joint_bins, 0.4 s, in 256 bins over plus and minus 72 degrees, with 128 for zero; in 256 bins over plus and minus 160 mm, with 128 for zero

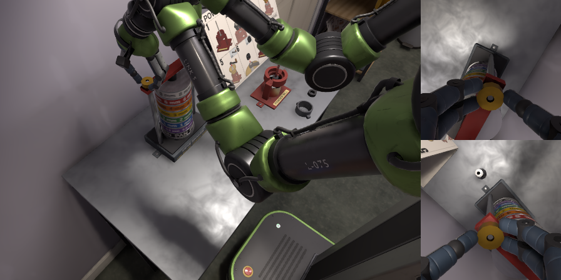R joints -27 27 97 -36 -102 -130, 592 -29 311, -1 0 -100, -79 61 0, 23, tips 0 -23 144, 12 17 146, -12 17 146. L joints -14 20 108 -21 -93 -154, 592 133 310, -1 0 -100, 94 34 -1, 22, tips 0 22 145, 12 -17 146, -12 -18 146. Torso joints 800. Base. Camera 169 432 785, 34 -45 -82, -78 -62 2

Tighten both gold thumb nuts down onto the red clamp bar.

133 123 136 158 143 85 31 128 134 127 128 122 126 128 122 126 124 135 117 103 107 167 13 128 117 124 128 137 125 128 137 125 128 128 128 128
